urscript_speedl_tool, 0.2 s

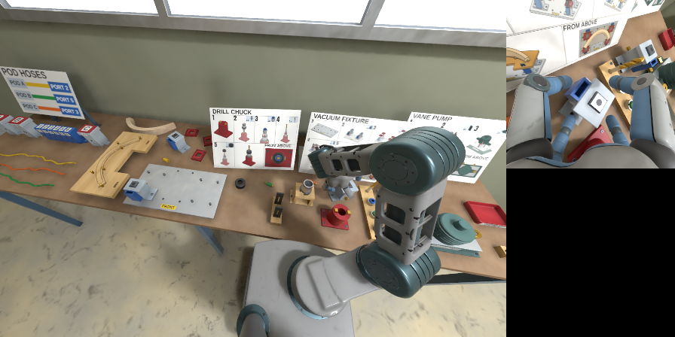R 403 640 383, 61 79 10, 16 0 -99, 91, tips 0 -55 158, 55 0 157, 0 55 158, -55 0 158. Base. Head 10 54. Camera 1548, 0 81 59, 100 0 0

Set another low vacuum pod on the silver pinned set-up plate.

speedl(in_tool([0.000, 0.000, 0.053, 0.00, 0.00, 0.00]), a=5)
rq_move(109)
set_thumb([0.000, 0.000, 0.000])
set_index([0.000, 0.000, 0.000])
set_middle([0.000, 0.000, 0.000])
set_ring([0.000, 0.000, 0.000])
set_base([0.000, 0.000, 0.00])
set_head([0.00, 0.00])
